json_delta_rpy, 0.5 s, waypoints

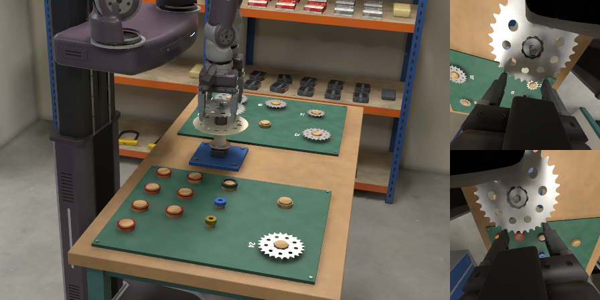R 273 -49 149, 0 4 -100, 98 19 1, 72. L 246 86 152, -1 6 -100, -98 -20 0, 73. Base. Camera 774 -1560 793, -27 86 -42, 95 32 4

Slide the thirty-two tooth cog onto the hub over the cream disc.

{"right": {"position": {"x": 0.3, "y": 4.3, "z": -19.9}, "rotation": {"roll": 0.9, "pitch": -0.3, "yaw": -0.2}, "grip": 0.75}, "left": {"position": {"x": 2.9, "y": -5.3, "z": -18.6}, "rotation": {"roll": -0.9, "pitch": -0.6, "yaw": -0.6}, "grip": 0.73}, "base": {"forward": -0.1, "left": -0.1, "turn_left": 0.0}}
